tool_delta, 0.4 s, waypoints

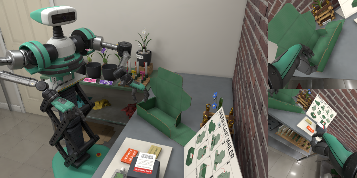R -334 634 926, 11 99 -4, 93 -11 -35, 0, tips 33 78 95, 29 110 121, 6 40 64, -10 38 59, -22 37 55. L 17 680 1186, 7 100 1, -100 7 -1, 37, tips 15 -21 124, 21 -72 125, 4 -72 125, -13 -73 121, -28 -75 109. Base. Camera 1650, -2 45 89, 100 4 0

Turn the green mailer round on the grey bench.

R500500500500500500500t500500500i500500500m500500500r500500500l500500500 L542492512505496447501t500501500i500500500m500500500r500500500l500500500 B500500500
